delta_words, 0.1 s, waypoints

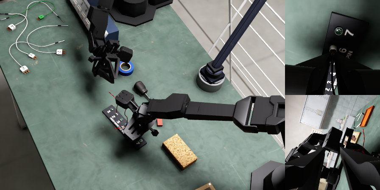R 20 1066 795, 35 -7 -93, -35 92 -20, 20. L 101 1198 679, -19 97 16, -62 1 -78, 5. Camera 1227, 9 82 57, 99 -10 0

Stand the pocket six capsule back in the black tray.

R down 1 near 1 tipaway 0 close 1 L left 2 down 1 away 2 tipaway 0 close 5
